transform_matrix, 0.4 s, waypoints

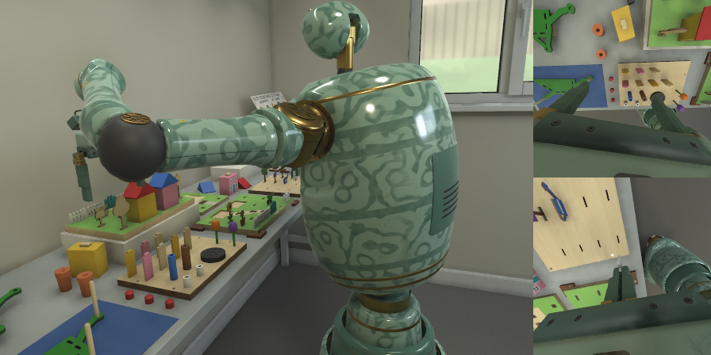R 432 -258 81, 1 -1 -100, -97 -26 0, 3. L 404 439 207, 0 0 -100, 0 -100 0, 110. Base. Camera -338 862 420, 61 -75 -25, -79 -62 -5
right matrix: 0.261 -0.965 0.006 0.432 -0.965 -0.261 -0.006 -0.258 0.007 -0.004 -1.000 0.081; gripper: 0.003
left matrix: 1.000 0.000 0.004 0.404 0.000 -1.000 0.002 0.439 0.004 -0.002 -1.000 0.207; gripper: 0.110
base: 0.000 0.000 0.000

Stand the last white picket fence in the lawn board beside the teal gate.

right matrix: 0.262 -0.965 0.003 0.394 -0.965 -0.262 0.001 -0.112 0.000 -0.003 -1.000 0.078; gripper: 0.000
left matrix: 1.000 0.000 0.004 0.404 0.000 -1.000 0.001 0.439 0.004 -0.001 -1.000 0.207
